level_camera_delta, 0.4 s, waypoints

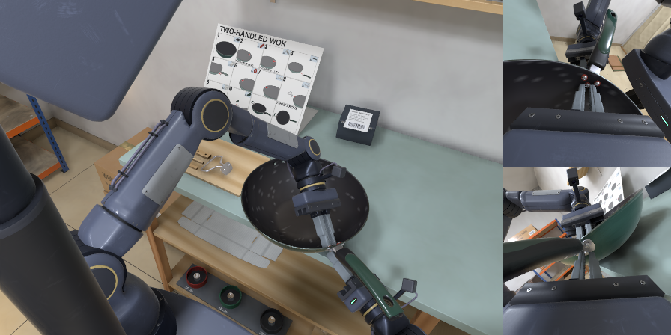R 191 691 461, -51 -10 86, 69 54 48, 7. L 180 679 492, 24 54 -81, -81 -35 -47, 8. Base. Camera 746, 0 67 74, 100 0 0

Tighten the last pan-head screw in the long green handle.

R498499505506506486497 L502502495508507482496 B500500500
